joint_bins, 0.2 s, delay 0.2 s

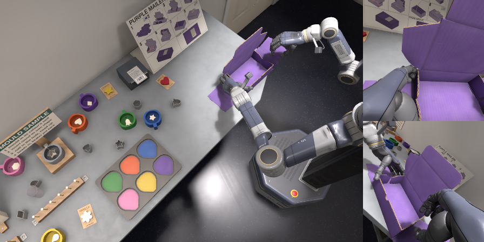R joints 38 16 -43 121 26 -83 -9, 463 -120 136, 18 13 -97, 87 43 22, 32, tips 15 23 125, 21 70 125, 4 70 125, -12 71 122, -27 73 109. L joints 49 66 -105 81 92 -25 40, 547 74 45, -14 -74 -66, -98 2 18, 96, tips 17 27 114, 21 -123 112, 4 -122 115, -13 -118 114, -27 -112 97. Torso joints 572. Base. Camera 360 817 1183, 23 -33 -92, -81 -59 1

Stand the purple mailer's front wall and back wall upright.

145 132 141 113 174 121 82 85 128 128 128 128 128 128 128 128 128 128 128 128 128 128 128 128 128 128 128 128 128 128 255 128 128 128 128 128 128 128 128 128 128 128 128 128 128 128 128 128 128 128
